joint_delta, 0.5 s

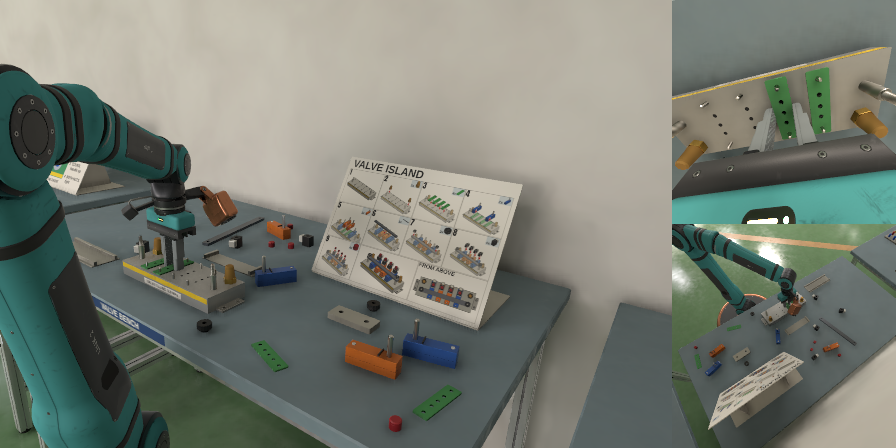R joints -25 -23 132 0 71 37, 373 142 47, 0 0 -100, 22 98 0, 25. Camera -385 -568 469, 88 37 -31, 40 -92 4

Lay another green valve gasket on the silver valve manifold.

R500500496501504500515
